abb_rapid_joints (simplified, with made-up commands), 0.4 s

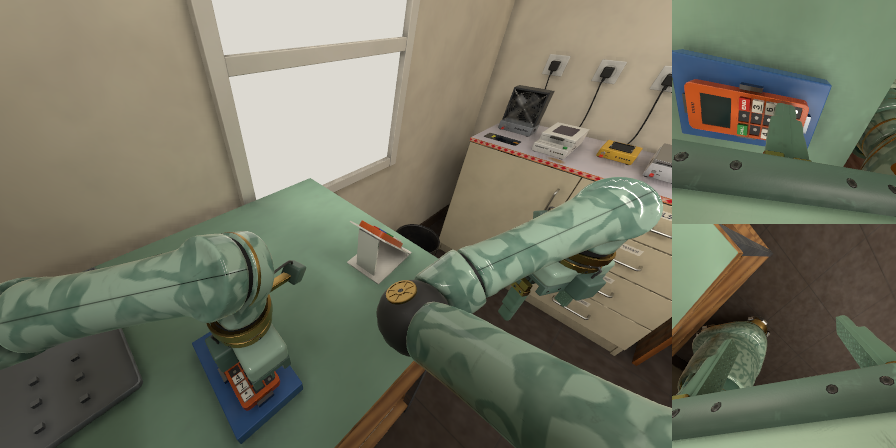R joints 73 -21 66 120 50 149 29, 401 -424 47, 0 0 -100, 2 -100 0, 110. L joints 87 23 -80 120 121 -125 -104, 395 49 52, 1 0 -100, -89 -46 -1, 0. Torso joints 219. Base. Camera 202 -18 463, 76 -17 -63, -21 -98 0
T_ROB_R: MoveAbsJ [72.9,-20.9,66.5,120.0,49.8,148.7,29.4], v10, fine, tool0;
T_ROB_R: g_MoveTo 110.0;
T_ROB_L: MoveAbsJ [86.8,22.6,-80.2,120.4,121.3,-124.9,-103.6], v10, fine, tool0;
T_ROB_L: g_MoveTo 0.0;
Set_torso [218.9];
Set_base [0.0,0.0,0.0];

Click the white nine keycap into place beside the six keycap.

T_ROB_R: MoveAbsJ [73.1,-21.0,66.5,120.1,49.7,148.7,29.3], v10, fine, tool0;
T_ROB_L: MoveAbsJ [87.2,22.6,-80.3,120.4,122.0,-124.8,-103.6], v10, fine, tool0;
T_ROB_L: g_MoveTo 0.3;
Set_base [-0.1,0.1,0.0];
